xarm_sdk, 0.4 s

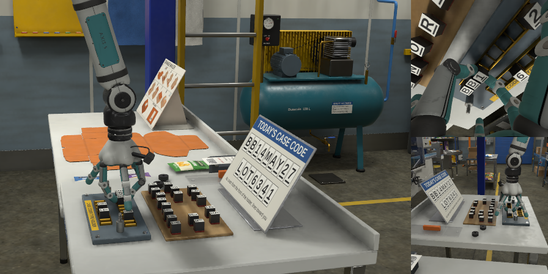R 512 -10 32, 1 0 -100, -92 39 -1, 86, tips 0 -18 145, 111 -36 130, 9 14 147, -69 95 129, -111 -36 130. Base. Camera 178 -1453 563, 35 90 -25, 93 -35 2
arm.set_servo_cartesian([512.4, -10.1, 32.2, -179.6, 0.0, -112.8])
arm.set_gripper_position(461)
arm.move_thumb(0.0, -18.3, 145.1)
arm.move_index(110.9, -36.0, 129.7)
arm.move_middle(9.2, 14.0, 146.9)
arm.move_ring(-69.2, 95.2, 129.4)
arm.move_little(-110.9, -36.0, 129.7)
base.move(0.0, 0.0, 0.0)

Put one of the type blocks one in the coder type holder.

arm.set_servo_cartesian([512.2, -10.1, 32.0, -179.6, 0.0, -112.8])
arm.set_gripper_position(526)
arm.move_thumb(0.0, -27.0, 146.0)
arm.move_index(112.3, -37.0, 129.1)
arm.move_middle(13.2, 20.0, 146.9)
arm.move_ring(-69.1, 94.8, 129.3)
arm.move_little(-112.3, -37.0, 129.1)
